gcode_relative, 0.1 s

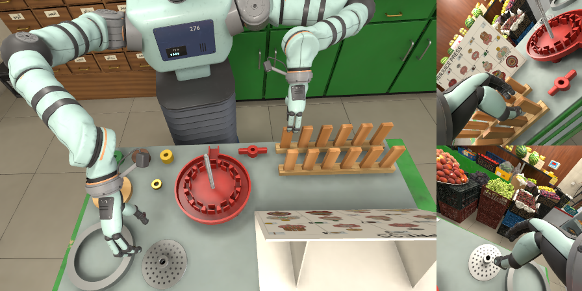R 699 -153 176, 9 30 -95, 95 -32 -1, 44, tips 13 11 105, 20 68 106, 5 68 105. L 450 252 139, 0 0 -100, -99 17 0, 26, tips 13 -21 104, 20 -59 105, 5 -59 105. Base. Camera 892 25 686, -60 2 -80, 15 98 -8

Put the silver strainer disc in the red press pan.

T1 G91 G1 X5.9 Y2.7 Z-25.4 A1.6 B-0.8 C-1.7 S45.5
T2 G91 G1 X0.0 Y0.0 Z0.0 A0.0 B0.0 C0.0 S19.8
T2 M100 (thumb) 0.1 3.3 1.4
